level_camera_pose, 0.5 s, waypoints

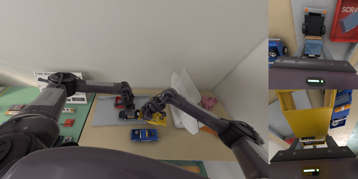R 54 618 273, -37 93 8, -22 0 -97, 71. L -34 679 330, 5 100 5, 0 -5 100, 54. Base. Camera 761, 0 77 64, 100 0 0
R514655318463593508478500403071 L491670333505600505500495600054 B500500500

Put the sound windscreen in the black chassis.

R514655318463593508478500403062 L491670333506600505500495600048
